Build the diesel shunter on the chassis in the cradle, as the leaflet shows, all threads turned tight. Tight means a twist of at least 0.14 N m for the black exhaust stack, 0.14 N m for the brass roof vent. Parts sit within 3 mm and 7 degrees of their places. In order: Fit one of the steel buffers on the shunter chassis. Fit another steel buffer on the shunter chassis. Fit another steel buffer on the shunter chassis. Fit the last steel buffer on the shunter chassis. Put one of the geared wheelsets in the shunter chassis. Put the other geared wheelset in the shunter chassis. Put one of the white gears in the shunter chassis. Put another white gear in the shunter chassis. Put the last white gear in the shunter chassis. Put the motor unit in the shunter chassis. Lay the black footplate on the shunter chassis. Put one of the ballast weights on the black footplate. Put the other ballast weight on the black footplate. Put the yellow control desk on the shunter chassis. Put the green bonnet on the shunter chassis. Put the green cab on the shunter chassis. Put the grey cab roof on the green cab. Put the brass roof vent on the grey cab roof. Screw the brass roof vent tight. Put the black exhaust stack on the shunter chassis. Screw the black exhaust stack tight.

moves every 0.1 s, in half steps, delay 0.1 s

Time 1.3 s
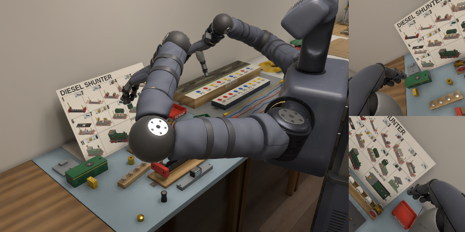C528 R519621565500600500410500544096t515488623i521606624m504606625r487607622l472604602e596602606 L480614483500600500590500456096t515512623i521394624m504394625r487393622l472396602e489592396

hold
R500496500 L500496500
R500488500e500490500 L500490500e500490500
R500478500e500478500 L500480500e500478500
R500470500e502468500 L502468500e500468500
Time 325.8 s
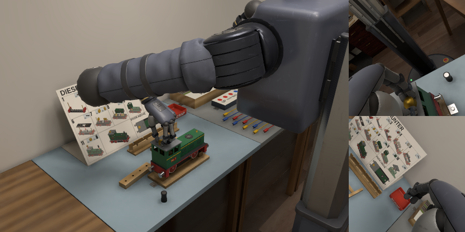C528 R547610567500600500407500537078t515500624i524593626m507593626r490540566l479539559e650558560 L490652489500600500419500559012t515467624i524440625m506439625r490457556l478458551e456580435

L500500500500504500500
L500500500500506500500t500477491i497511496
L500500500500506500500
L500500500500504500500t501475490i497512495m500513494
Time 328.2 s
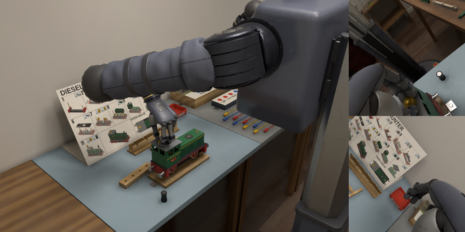C528 R547610567500600500407500537078t515500624i524593626m507593626r490540566l479539559e650558560 L490652489500600500433501574011t517466624i524441625m504440625r490457556l478458551e457580440

hold
L500500500500506500500
L500498498500506500500
L500498498500506502500t495473488i496515494
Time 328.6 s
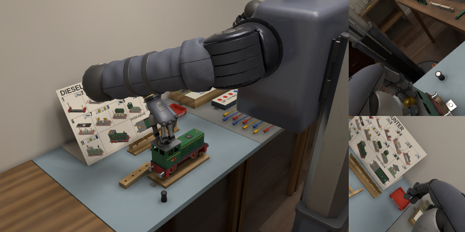C528 R547610567500600500407500537078t515500624i524593626m507593626r490540566l479539559e650558560 L490652489501600500436501577011t517466624i524441625m504440625r490457556l478458551e458580440

L500500498500506502500
hold
hold
L500498500500504500500
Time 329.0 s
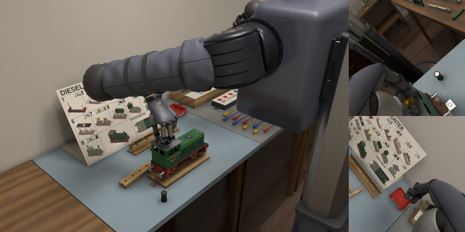C528 R547610567500600500407500537078t515500624i524593626m507593626r490540566l479539559e650558560 L490652489500600500437500578011t517466624i523440625m504440625r490457556l478458551e458580441

L500498500500506500500
L500500500500506500500t494473488
L500500500500506500500
L500498500500506500500
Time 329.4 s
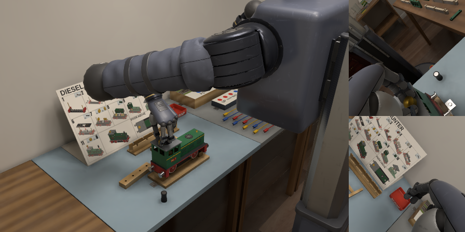C528 R547610567500600500407500537078t515500624i524593626m507593626r490540566l479539559e650558560 L490652489501600500440501580011t517466624i523440625m504440625r490457556l478458551e458580441

L500498500500506502500t492473488
L500500500500506502500
L500500498502506500500
L500500498502506500500e499492506
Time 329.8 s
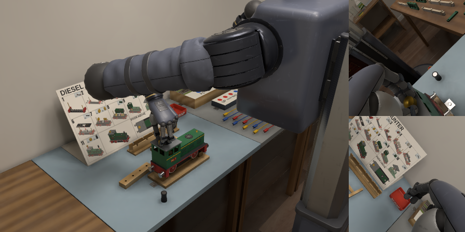C528 R547610567500600500407500537078t515500624i524593626m507593626r490540566l479539559e650558560 L490652489500600500443500582011t517466624i523440625m504441625r490457556l478458551e458580442

L500500500500506500500
Lt491472487
hold
hold
Lt495486495i499509497m501508496
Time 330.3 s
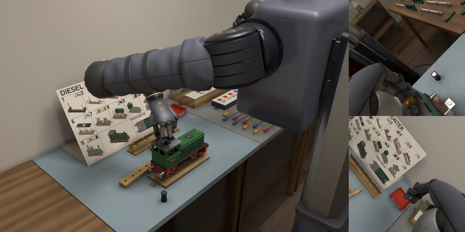C528 R547610567500600500407500537078t515500624i524593626m507593626r490540566l479539559e650558560 L490652489501600500445501583011t516466624i523440625m504440625r490457556l478458551e458579443

Lt501500500i500501500m500501500
Lt500501500i500498500m500498500
Lt500502500i500497500m500497500
L498500500t499503500i499496500m500496500
Lt499507500i500493500m500493500r500501502l500501501
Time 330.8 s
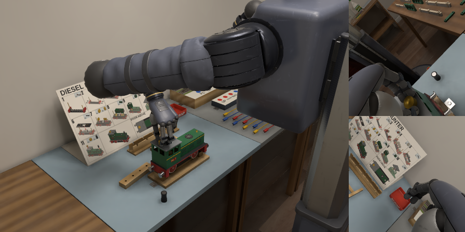C528 R547610567500600500407500537078t515500624i524593626m507593626r490540566l479539559e650558560 L490652489500600500445500584017t517469624i523436625m504437625r490457556l478458551e458579443

Lt498507500i500493500m501493500r500500504l501502505
Lt498504500i501494500m502495500r500501504l500501503
Li501499500m502499500r500503504l501502504
Li501501500r500502504l501502503
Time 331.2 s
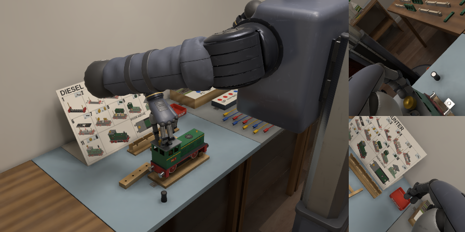C528 R547610567500600500407500537078t515500624i524593626m507593626r490540566l479539559e650558560 L490652489500600500445500584030t515475624i523429625m505431625r490459561l478460555e458579443

Li500502500r500501505
hold
Ll500500501
Lr500500501l500500501
hold
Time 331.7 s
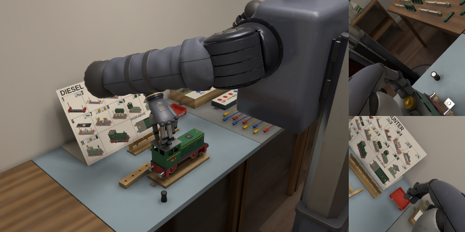C528 R547610567500600500407500537078t515500624i524593626m507593626r490540566l479539559e650558560 L490652489500600500445500584029t515475624i523431625m506431625r490460565l479462558e458579443

L500490500t500501500i500499500m500499500l500499501
L500474500
L502462496500492500500
L507456491500478500500
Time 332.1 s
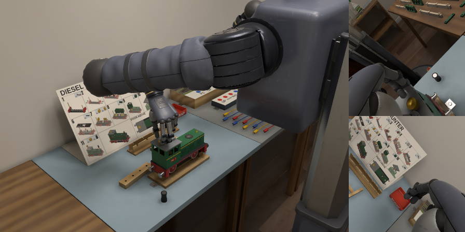C528 R547610567500600500407500537078t515500624i524593626m507593626r490540566l479539559e650558560 L490647489500600500443500582030t515476624i523430625m506431625r490460566l478461559e457577441

L510468487500462500500t500501500i500499500m500499500
L510490481500446500500
L513506477500438498500e481508439
L515510478500438498500e481506435
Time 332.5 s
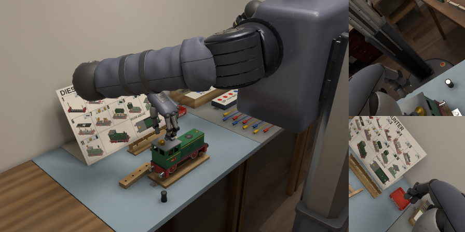C528 R547610567500600500407500537078t515500624i524593626m507593626r490540566l479539559e650558560 L493644486500600500417500556032t515477624i523430625m506430625r490460566l478461559e453576430

L513512477500438498500e486510432
L512512479500438498500e488510426
L512512479500438498500e490506426
L513514477500438498500
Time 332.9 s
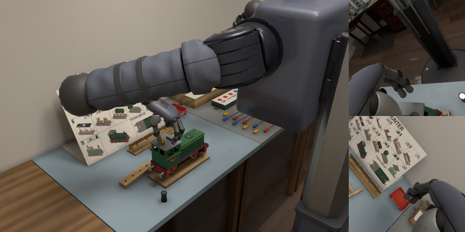C528 R547610567500600500407500537078t515500624i524593626m507593626r490540566l479539559e650558560 L496647481501600500401501511032t515477624i523429625m506430625r490460566l478461559e450578415

L512512479500436498500
L512512479500436498500
L510514479500438500500
L510516479500438500500
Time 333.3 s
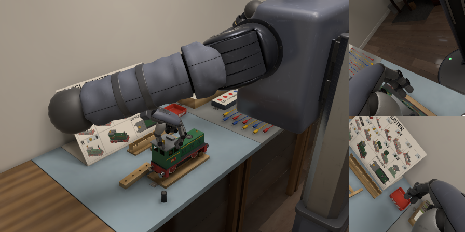C528 R546610567500600500407500537078t515500624i524593626m507593626r490540566l479539559e650558560 L498650476501600501407502463032t515477624i523429625m506430625r490460566l478461559e450579399

L510516479500438498500e507494438
L508518479500438498500
L508518481500438498500
L508518481500436498500
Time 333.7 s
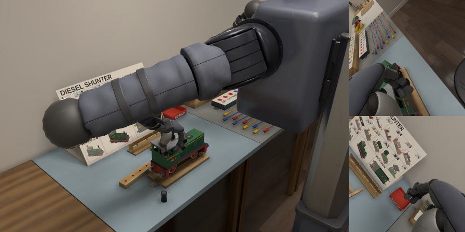C528 R547610567500600500407500537078t515500624i524593626m507593626r490540566l479539559e650558560 L500654472502600502434502425032t515477624i523429625m506430625r490460566l478461559e453579386

L506520483500436498500
L504522482500438498500
L500522484500436500500
L498524486500436500500
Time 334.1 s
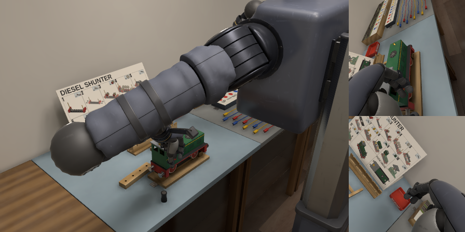C528 R547610567500600500407500537078t515500624i524593626m507593626r490540566l479539559e650558560 L501658468503600502477503403032t515477624i523429625m506430625r490460566l478461559e461587375

L496524485500436500500
L493524487500436502500
L491524489500436502500
L489524491500436502500
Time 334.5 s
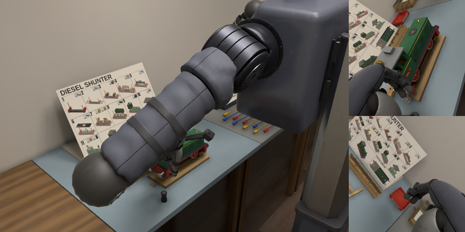C528 R547610567500600500407500537078t515500624i524593626m507593626r490540566l479539559e650558559 L500663465502600503525503403032t515477624i523429625m506430625r490460566l478461559e471598368

L485526492498436502500
L485526494498438502500e541552513
L483526494498438502500
L480528496496436500500
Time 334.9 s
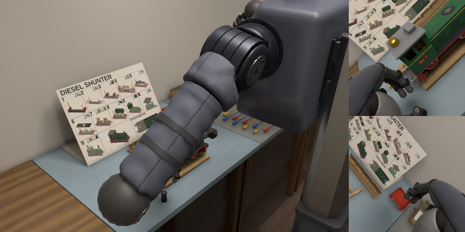C528 R547610567500600500407500537078t515500624i524593626m507593626r490540566l479539559e650558560 L497669463500600503567502426032t515477624i523429625m506430625r490460566l478461559e480609370

L480532496496438500500
L482536496496444500500
L486540498496458500500e531532526
L494542499498480500500
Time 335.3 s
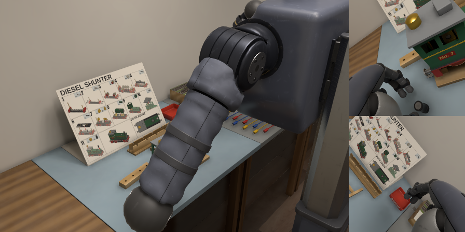C528 R547610567500600500407500537078t515500624i524593626m507593626r490540566l479539559e650558560 L493677462500600500591500459032t515477624i523429625m506430625r490460566l478461559e490619375

L498532500
L500516500
hold
hold
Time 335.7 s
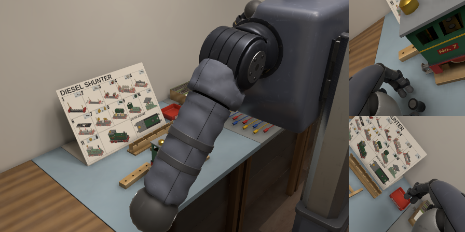C528 R547610567500600500407500537078t515500624i524593626m507593626r490540566l479539559e650558560 L493681462500600500592500461032t515477624i523429625m506430625r490460566l478461559e491620376

hold
L498516500
L498532500
L500538500
L500536498
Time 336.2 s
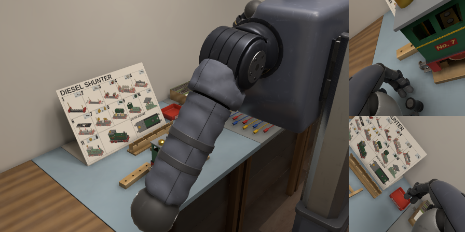C528 R547610567500600500407500537078t515500624i524593626m507593626r490540566l479539559e650558560 L492686462500600500592500461032t515477624i523429625m506430625r490460566l478461559e492621377

L500522498
hold
hold
Lt500496500i500504500m500504500
Li500505500m500505500
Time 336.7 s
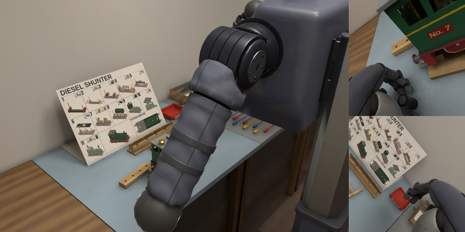C528 R547610567500600500407500537078t515500624i524593626m507593626r490540566l479539559e650558560 L492690462500600500592500461032t515477624i523430625m506430625r490460566l478461559e493621377

Lt500496500i500505500m500505500
Lt500496500i500505500m500505500
Li500505500m500505500
Lt500497500i500505500m500505500
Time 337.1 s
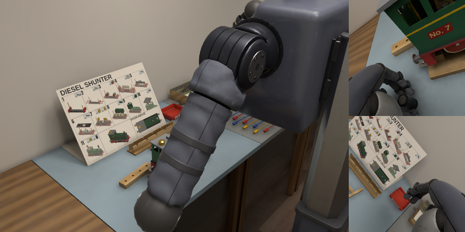C528 R547610567500600500407500537078t515500624i524593626m507593626r490540566l479539559e650558560 L492690462500600500592500461020t515471624i523436625m506436625r490460566l478461559e493621377

Lt500497500i500505500m500505500
Lt500496500i500505500m500505500
Lt500501500i500501500m500505500
Lt500496499i500502499m500501499
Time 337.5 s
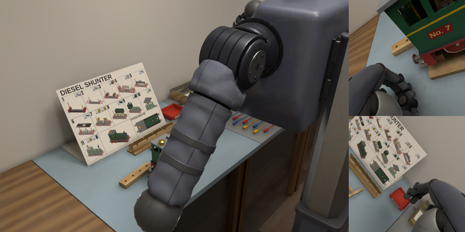C528 R547610567500600500407500537078t515500624i524593626m507593626r490540566l479539559e650558560 L492689462500600500592500461014t515470625i524441626m506441626r490460566l478461559e493621377

Lt501491498i499503499m500502498r500500498l501500499
Li499503499r500500497l501499497
hold
Lt500492498i499505498m500504498r500500497l501500497
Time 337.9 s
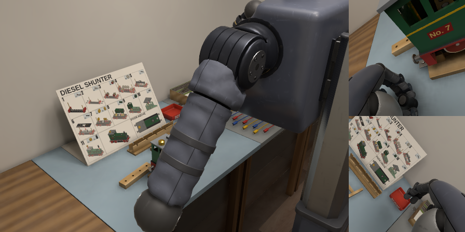C528 R547610567500600500407500537078t515500624i524593626m507593626r490540566l479539559e650558560 L492690462500600500592500461013t515469624i523440626m506441625r490460564l479460557e493621377

Lr500500497l500500498
Ll500500498
Lm500504499r500500497l500500498
Le491498505
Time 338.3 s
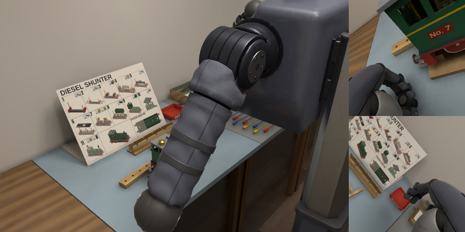C528 R547610567500600500407500537078t515500624i524593626m507593626r490540566l479539559e650558560 L492690462500600500592500461013t515469624i523441625m506442625r490460561l479460554e493621377

Lr500499497l500499498e470490515
L500500502e453482525
L500500502e448478530
Le450478533
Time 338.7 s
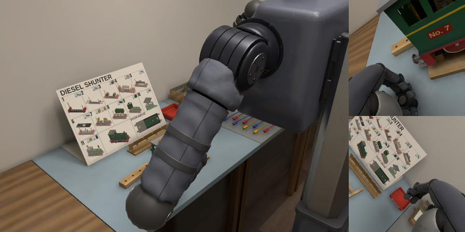C528 R547610567500600500407500537078t515500624i524593626m507593626r490540566l479539559e650558560 L493690462500600500592500461013t515469624i523441625m506442626r490459558l478459552e484618381

Lr500499499l500499499e452476535
Le453476537
Le455474539
Le459474542
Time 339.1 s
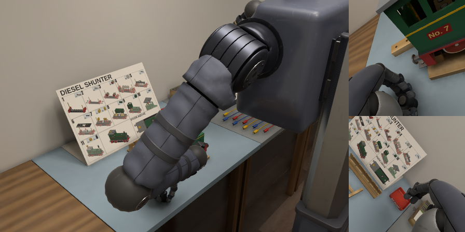C528 R547610567500600500407500537078t515500624i524593626m507593626r490540566l479539559e650558560 L493690462500600500592500461013t515469624i523441625m506442626r490458557l478458551e474613389

Le463474544
Le465474544
L500490500e475478529
L500478500e487484511
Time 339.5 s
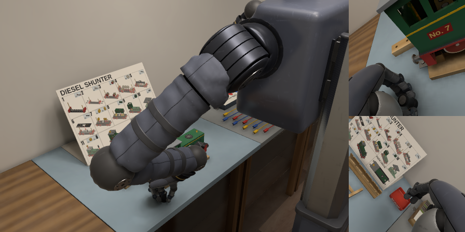C528 R547610567500600500407500537078t515500624i524593626m507593626r490540566l479539559e650558560 L492689462500600500592500461013t515469624i523441625m506442626r490458557l478458551e467607398

L506466503e492490503
L517458508
L540456523498496498500
L564458538498494498500
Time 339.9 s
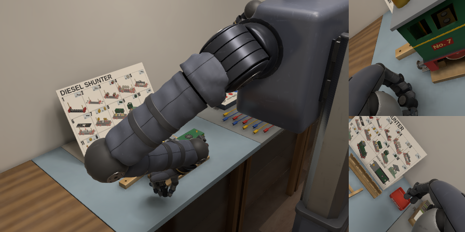C528 R546610567500600500407500537078t515500624i524593626m507593626r490540566l479539559e650558560 L495681464500600500592500461013t515469624i523441625m506442626r490458557l478458551e466607400

L577462547496494498500e534540570
L580462553496494498500e541538581
L576462561498494498500e549536584
L567462566498492498500e553530585
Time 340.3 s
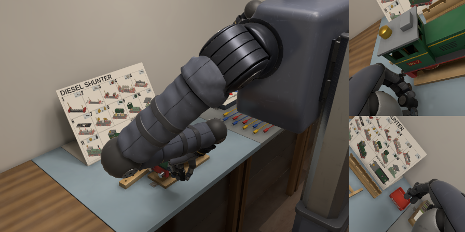C528 R547610567500600500407500537078t515500624i524593626m507593626r490540566l479539559e650558560 L512673475503600498594497466013t515469624i523441625m506442626r490458557l478458551e475616417

L556460573498490498500e552518589
L543460583498488498500e526476622
L526460590500486500500e506440638
L511460594502484502500t501490497i500505499m500505498r499499499e508436620
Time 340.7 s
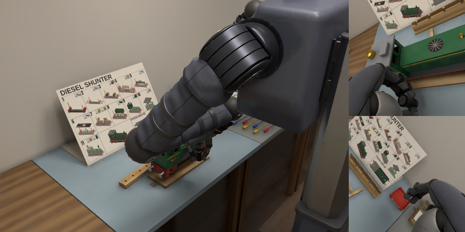C528 R547610567500600500407500537078t515500624i524593626m507593626r490540566l479539559e650558560 L523664492504600497596495474013t515469624i523441625m506442626r490458557l478458551e482612442

L503462593502482502500t502489497e519446595
L497460592502482502500t502488496i499506498m500506497e527454578
L494462588502484502500e531464562
L491470581502486504500t501491497m499505498e533472550
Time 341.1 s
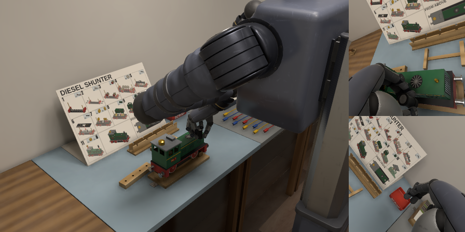C528 R547610567500600500407500537078t515500624i524593626m507593626r490540566l479539559e650558560 L523655513502600499599498487012t516468624i524441626m506442625r489457556l478458551e487601460

L492494555502492504500t500492498i499506498m499504498
L495518528502496502500t500491497
L497520508t500491498i499505499m500503499
Lt500492498
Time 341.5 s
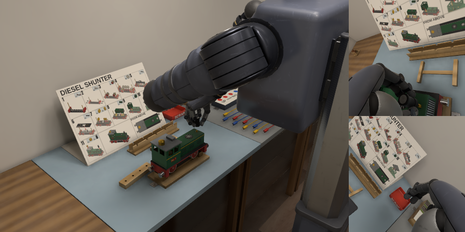C528 R547610567500600500407500537078t515500624i524593626m507593626r490540566l479539559e650558560 L522656523500600499600500493012t516469624i524441625m506442625r489457556l478458551e492600464

hold
L500500498502500500500
hold
hold
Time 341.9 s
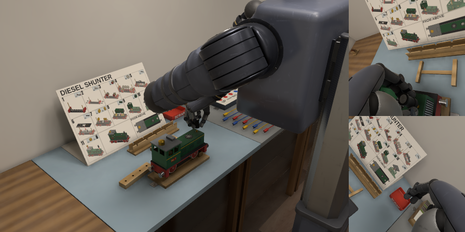C528 R547610567500600500407500537078t515500624i524593626m507593626r490540566l479539559e650558560 L522656523500600500600500493012t515469624i524440626m506442625r489457556l478458551e491600464

L502502498504500504500
L504502496507500509500e509510495
L504500496505500507500
L502500498
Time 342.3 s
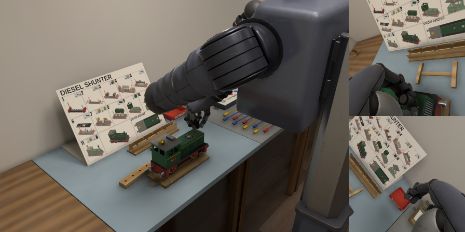C528 R547610567500600500407500537078t515500624i524593626m507593626r490540566l479539559e650558560 L522656523496600503600504493012t515469624i524440626m506442625r489457556l478458551e493602464

L500506500
L500512500e507516493
L500516500e509522489
L498516498e507518489
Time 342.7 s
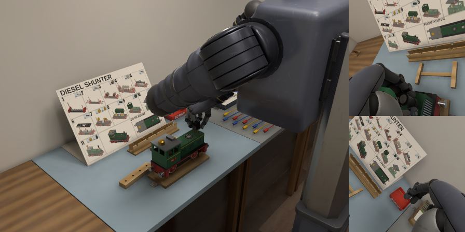C528 R547610567500600500407500537078t515500624i524593626m507593626r490540566l479539559e650558560 L522658523496600503600504493012t515469624i524440626m506442625r489457556l478458551e494604462

L498510498e505510493
L500506498
Lt500490498i499506498
Lt500489497m500504498
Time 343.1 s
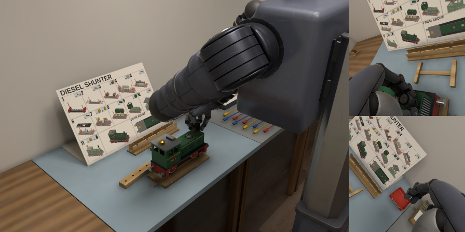C528 R547610567500600500407500537078t515500624i524593626m507593626r490540566l479539559e650558560 L522659523496600504600505493012t515469624i524441626m506442625r489457556l478458551e495606462

Lt500488496i499507497
L500504496500514500500t501487496m500504498e491508487
L501504494500534500500e481518470
L499504494498558500500e467524452
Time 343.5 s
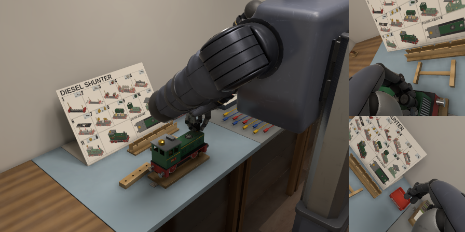C528 R547610567500600500407500537078t515500624i524593626m507593626r490540566l479539559e650558560 L522659523496600504599505485011t515468624i524441625m506443625r489457556l478458551e493607459

L499504494498578500500e446510445
L499502494500586500500
L498502496500590500500
L498502498500590498500e416448460
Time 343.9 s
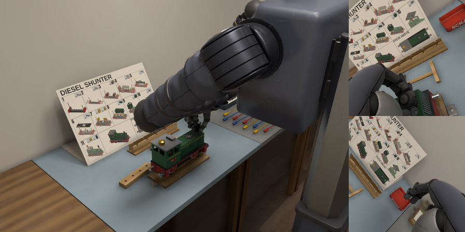C528 R547610567500600500407500537078t515500624i524593626m507593626r490540566l479539559e650558560 L522659522498600505575505434011t515468624i524440625m506443625r489457556l478458551e479605448

L496500498502590498500
L496500500502590498500e429434470
L496498502500590498500
L496498502500584498500
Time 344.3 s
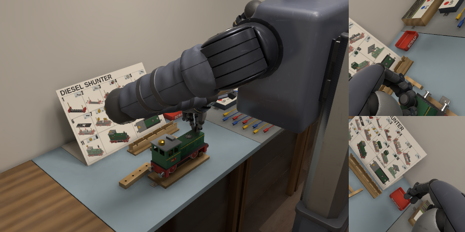C528 R547610567500600500407500537078t515500624i524593626m507593626r490540566l479539559e650558560 L522659522502600506517506402011t515467624i524440625m506442625r489457556l478458551e464591443

L498498502500576498500i498509498e470414519
L500500502498560500500
L502502502498544500500
L502502500498524500500
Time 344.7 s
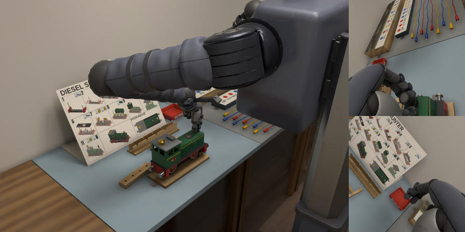C528 R547610567500600500407500537078t515500624i524593626m507593626r490540566l479539559e650558559 L521660523504600503466505406010t514467624i524440626m506443625r489457556l478458551e460575448

L502500500500508498500t502493498i498508497m500503499
hold
L500500498t503491497
Lt502493499i499506498m500502500
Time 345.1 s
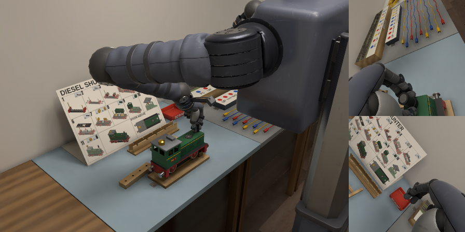C528 R546610567500600500407500537078t515500624i524593626m507593626r490540566l479539559e650558560 L521660523505600503460505409011t514468624i524440626m506443625r489457556l478458551e460573449

Lt501497500i500503500m500501500
Lt500501500i500499500m500499500
Lt500502500i500498500m500498500
Lt500503499i499497499m500497499
Lt500504500i500496500m500496500
